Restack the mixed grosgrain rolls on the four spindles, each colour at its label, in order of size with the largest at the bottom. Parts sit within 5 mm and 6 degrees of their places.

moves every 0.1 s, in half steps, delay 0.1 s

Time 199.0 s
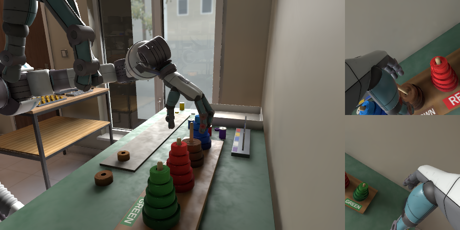C516 R456508328500600500594500466119t521486652i530630654m506630655e351518286 L510556418500600500407500536085t522495653i530389655m505389655e443526533

Re502502500 L423494478500504500500e497490506
L412530475500506502500e497506508
L408552473500506502500e499520508
L408558473500506502500e499520508
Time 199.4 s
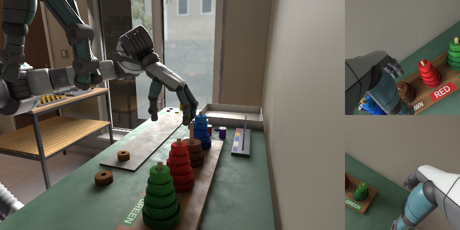C516 R456508328500600500594500466119t521486652i530630654m506630655e351519286 L494555414500600500408500539086t522495653i530389655m505389655e442526535

L406560472500506502500e502520500
L406558474500506502500e503520496
L406560474500506502500e505524493
L408560473500506502500e507522489
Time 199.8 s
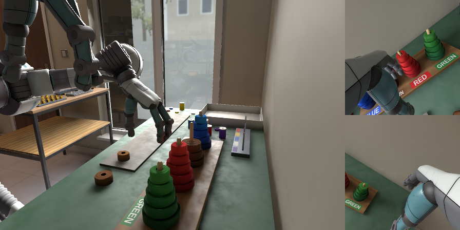C516 R456508328500600500594500466119t521486652i530630654m506630655e351519286 L475567409501600500409501542086t522495653i530389655m505389655e443530535

L408560471500506502500e508516485
L406560472500506502500
L410556473500506500500
L427546479
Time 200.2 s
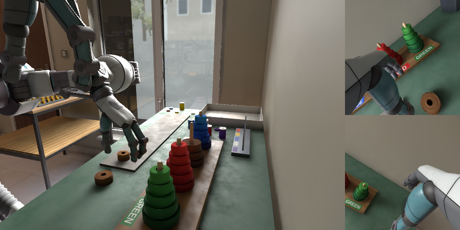C516 R456508328500600500594500466119t521486652i530630654m506630655e351518286 L457579403500600500411500546086t522495653i530389655m505389655e445534530

L448534484
L473516491500502502500
hold
hold
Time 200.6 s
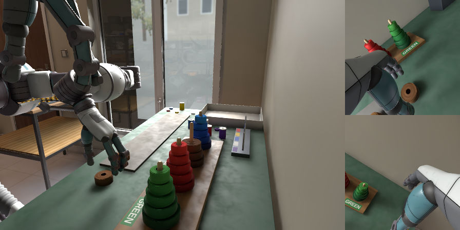C516 R456508328500600500594500466119t521486652i530630654m506630655e351518286 L447585401500600500412500547086t522495653i530389655m505389655e446537527

hold
L500500500
L500504500t500498500i500501500m500502500
L498518496t500495500i500505500m500505500
L497532492t500491500i500508500m500508500
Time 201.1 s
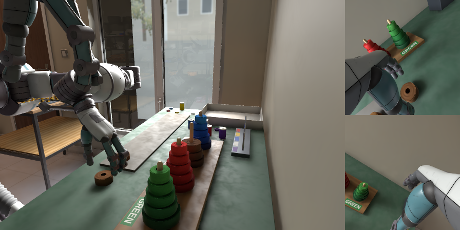C516 R456508328500600500594500466119t521486652i530630654m506630655e351518286 L447586401500600500412500547082t522493653i530390655m505391655e446537527

L495542493t499489500i500510500m500510500e503516492
L497540494t499489500i500510500m500511500
L498526496t500490500i500511500m500511500
L500512498t500491500i500511500m500511500
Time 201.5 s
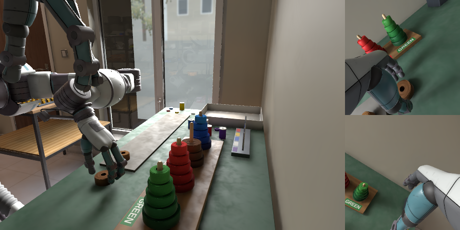C516 R456508328500600500594500466119t521486652i530630654m506630655e351519286 L447593400500600500412500547060t521482653i530401655m506402655e446540526

L500504500t500492500i500505500m500506500
Lt500502500m500501500
Lt500496499i500503499m500503499
Lt500489498i499508498m501505498
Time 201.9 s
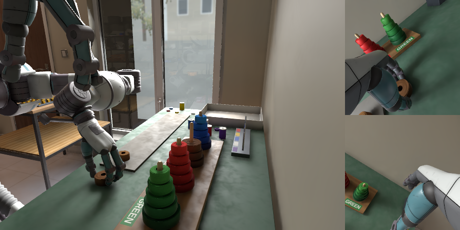C516 R456508328500600500594500466119t521486652i530630654m506630655e351519286 L447593400500600500412500548051t522479654i530409655m505407655e446541526

L502492500t501483497i499511498m501506498
L504476501i500509498
L521450505t501482497i500511498m500508498
L540428513500498500500e494464515
